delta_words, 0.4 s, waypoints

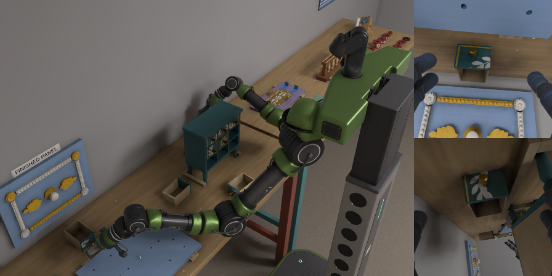R -21 1279 1790, -34 73 -59, 80 -11 -59, 123, tips 0 -71 146, 12 70 146, -12 70 147. L -411 1272 1047, -50 77 41, -63 0 -77, 96, tips 0 57 145, 12 -56 147, -12 -56 147. Base. Camera 1375, -1 61 80, 100 2 0

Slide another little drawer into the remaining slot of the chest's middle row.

R left 15 down 9 near 17 tipaway 1 ccw 1t500500500i500500501m500500500 L right 1 up 1 away 1 open 1t500500500i500500500m500500500 B500500500
